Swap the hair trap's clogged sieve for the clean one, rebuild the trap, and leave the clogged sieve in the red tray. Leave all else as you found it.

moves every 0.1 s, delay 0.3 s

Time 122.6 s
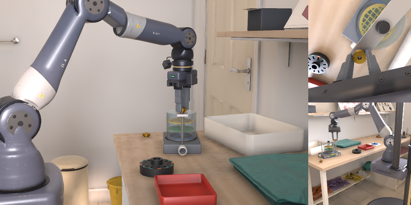C509 R523561583500600500551500586028e454478539

R500499499500487500500
R500499499500498500500
R499499499
hold
hold
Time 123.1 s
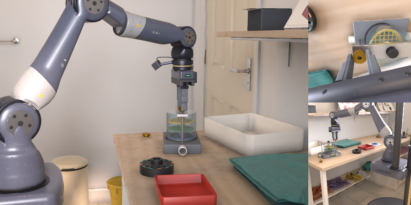C509 R523561583500600500478500598028e454478539

hold
R499491499500502500500
R499481499500505500500
R497471497500517500500
R494467493501530500500
R490479487501536500500
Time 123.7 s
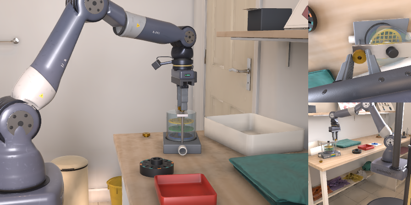C509 R522559583500600500479500598028e454478539

R485498482500538500500
R480523477500539500500
R476540473500539500500
R475549471500538500500
R476552472500538500500
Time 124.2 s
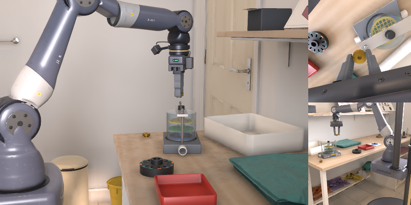C509 R519549578500600500531500595028e448474534

R479556476500538500500
R483557482500537500500
R490551488500532500500
R496540494501525500500
R498529497501515500500
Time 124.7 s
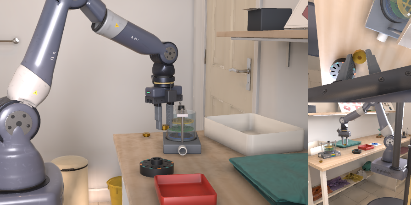C509 R506575564500600500586500551028e444471530

R499516499500506500500
R499507500
hold
hold
R500499499
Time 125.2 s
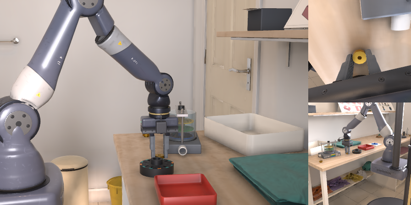C509 R503595561500600500599500515028e452475533

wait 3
R499499500500500500516
hold
hold
R500500499
hold
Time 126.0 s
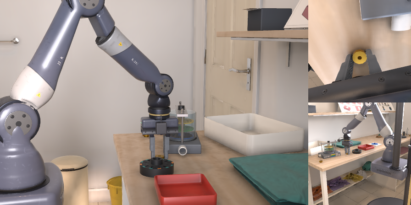C509 R503596561500600500599500515034e452475533

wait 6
R499493500
R500484500500504499500
R501468502501515499500
R502456506501527500500
R506448514500536500500
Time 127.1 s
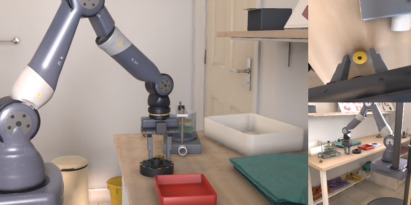C509 R503595561500600500599501515044e452475533

R510449522500540500493
R515453531501541500500
R519458539501541500500
R521464544500540501500
R521469545500537501500
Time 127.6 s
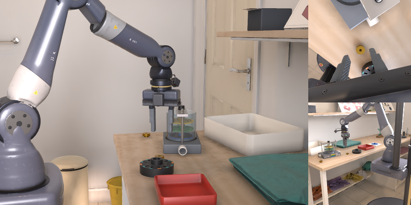C509 R506572567501600500593499464044e443470530

R521473544501536500500
R519478541501535499500
R515492532501532500500
R510506522501529500500
R506514511501523500500
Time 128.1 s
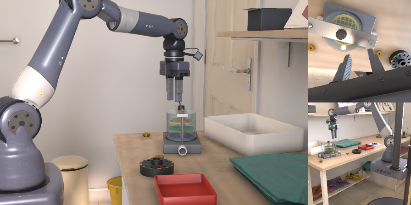C509 R517553590500600499546500411037e451477541

R502514504501515499500
R500510500500508500500
hold
hold
hold
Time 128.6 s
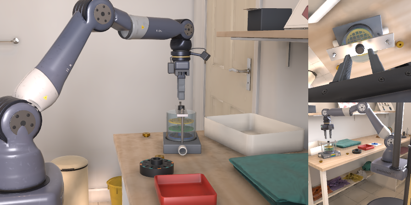C509 R523555601500600500500500400037e457485548

hold
hold
hold
R499498498
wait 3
R499507499
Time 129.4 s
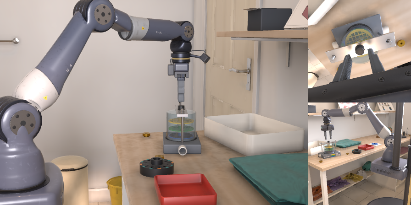C509 R522556601500600500499500400037e457485548

R499514498
R499517498
R500514498501500499500
R500508499
R499502499
hold
